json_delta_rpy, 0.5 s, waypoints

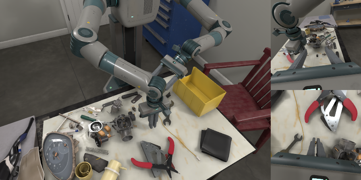R 731 -247 43, 4 1 -100, -9 -100 -1, 7. L 621 -189 174, 16 -84 -52, -98 -19 1, 80. Camera 1120 -538 815, -60 30 -74, 44 90 1

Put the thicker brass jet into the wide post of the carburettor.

{"right": {"position": {"x": -7.3, "y": -32.2, "z": 117.2}, "rotation": {"roll": 2.8, "pitch": -17.6, "yaw": 4.2}, "grip": 0.00}, "left": {"position": {"x": -0.1, "y": 0.2, "z": 0.1}, "rotation": {"roll": 0.0, "pitch": 0.0, "yaw": 0.1}}}
